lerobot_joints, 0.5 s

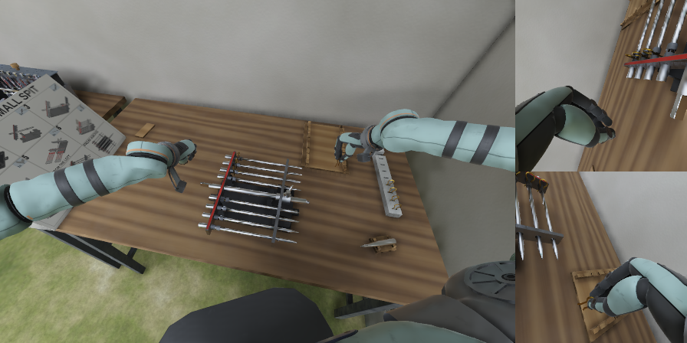R joints 34 92 -47 113 76 -45 47, 460 -385 148, 0 0 -100, 99 17 0, 0, tips 13 34 105, 17 45 105, 4 45 106. L joints 66 44 -70 101 43 -62 54, 567 68 146, 39 14 -91, -70 69 -19, 3, tips 13 -32 105, 18 -47 105, 3 -47 105. Torso joints 290. Base. Camera 110 -22 613, 60 -17 -78, -25 -97 2
{"right_j1.pos": 34.5, "right_j2.pos": 91.6, "right_j3.pos": -47.1, "right_j4.pos": 112.8, "right_j5.pos": 76.0, "right_j6.pos": -44.6, "right_j7.pos": 46.7, "right_grip.pos": 0, "right_thumb_x.pos": 12.7, "right_thumb_y.pos": 33.7, "right_thumb_z.pos": 104.8, "right_index_x.pos": 17.1, "right_index_y.pos": 44.7, "right_index_z.pos": 105.3, "right_middle_x.pos": 3.7, "right_middle_y.pos": 44.6, "right_middle_z.pos": 105.8, "left_j1.pos": 66.2, "left_j2.pos": 43.9, "left_j3.pos": -70.1, "left_j4.pos": 100.5, "left_j5.pos": 43.0, "left_j6.pos": -61.7, "left_j7.pos": 53.8, "left_grip.pos": 3, "left_thumb_x.pos": 12.8, "left_thumb_y.pos": -31.7, "left_thumb_z.pos": 104.7, "left_index_x.pos": 17.8, "left_index_y.pos": -46.7, "left_index_z.pos": 105.0, "left_middle_x.pos": 3.4, "left_middle_y.pos": -47.5, "left_middle_z.pos": 105.1, "t1.pos": 290.5, "forward.pos": 0.0, "left.pos": 0.0, "turn_left.pos": 0.0}

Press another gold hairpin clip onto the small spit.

{"right_j1.pos": 45.1, "right_j2.pos": 75.9, "right_j3.pos": -50.2, "right_j4.pos": 112.9, "right_j5.pos": 81.0, "right_j6.pos": -54.4, "right_j7.pos": 35.2, "right_grip.pos": 0, "right_thumb_x.pos": 13.0, "right_thumb_y.pos": 43.5, "right_thumb_z.pos": 101.6, "right_index_x.pos": 16.8, "right_index_y.pos": 37.9, "right_index_z.pos": 102.7, "right_middle_x.pos": 3.3, "right_middle_y.pos": 40.2, "right_middle_z.pos": 103.5, "left_j1.pos": 66.2, "left_j2.pos": 43.9, "left_j3.pos": -70.1, "left_j4.pos": 100.5, "left_j5.pos": 42.9, "left_j6.pos": -61.6, "left_j7.pos": 53.8, "left_grip.pos": 4, "left_thumb_x.pos": 13.6, "left_thumb_y.pos": -31.7, "left_thumb_z.pos": 104.6, "left_index_x.pos": 17.8, "left_index_y.pos": -46.8, "left_index_z.pos": 105.0, "left_middle_x.pos": 3.3, "left_middle_y.pos": -46.8, "left_middle_z.pos": 105.5, "t1.pos": 290.7, "forward.pos": 0.0, "left.pos": 0.1, "turn_left.pos": 0.0}
